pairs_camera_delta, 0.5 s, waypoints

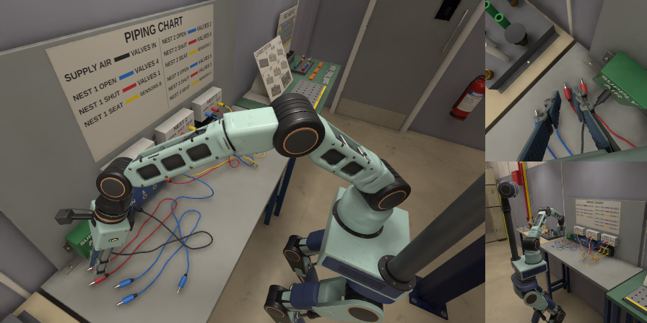R -360 257 602, -42 80 43, -54 -60 59, 25. Base. Camera 696, 8 -74 -67

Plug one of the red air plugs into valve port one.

position x=-4 y=+35 z=+34 rotation rx=-0.2 ry=-3.0 rz=-2.2 | base forward=+0 left=+0 turn_left=+0.0
